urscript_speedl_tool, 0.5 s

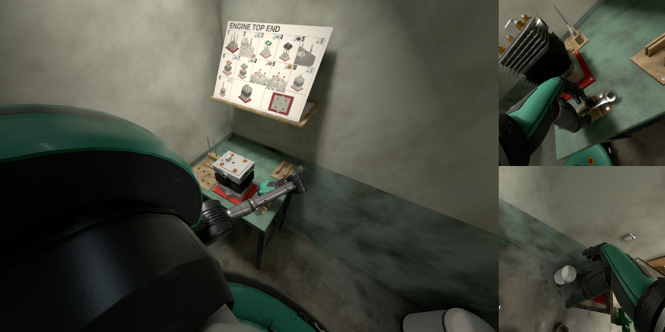R 579 147 -105, 0 100 0, 68 0 73, 96, tips 15 -12 123, 21 106 124, 4 106 125, -13 107 122, -28 104 102. L 84 650 447, -3 100 2, 83 4 -55, 32, tips 15 -23 124, 24 -70 125, 6 -70 125, -10 -40 66, -21 -39 60. Base. Head 43 45. Camera 680, 0 71 71, 100 0 0

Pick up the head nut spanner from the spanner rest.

speedl(in_tool([0.000, 0.000, 0.000, 0.00, 0.00, 0.00]), a=5) # right
rq_move(0) # right
set_thumb([0.000, 0.000, 0.000]) # right
set_index([0.000, 0.000, 0.000]) # right
set_middle([0.000, 0.000, 0.000]) # right
set_ring([0.000, 0.000, 0.000]) # right
set_little([0.000, 0.000, 0.000]) # right
speedl(in_tool([0.000, 0.004, 0.026, 0.00, 0.00, 0.00]), a=5) # left
rq_move(170) # left
set_thumb([0.000, 0.000, 0.000]) # left
set_index([0.000, 0.000, 0.000]) # left
set_middle([0.000, 0.000, 0.000]) # left
set_ring([0.000, 0.000, 0.000]) # left
set_little([0.000, 0.000, 0.000]) # left
set_base([0.000, 0.000, 0.000])
set_head([0.00, 0.00])
